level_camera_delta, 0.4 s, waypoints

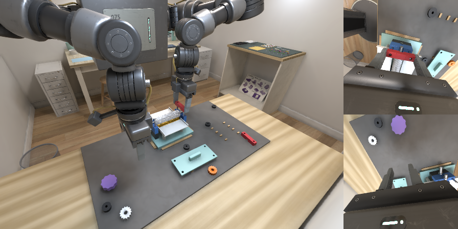R -93 356 306, -1 100 0, -50 0 87, 40. L 45 372 572, -4 100 1, 54 3 -84, 71. Base. Camera 497, 1 59 80, 100 -1 0

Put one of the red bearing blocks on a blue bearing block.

R500500501 L500508500500500499490 B500500501
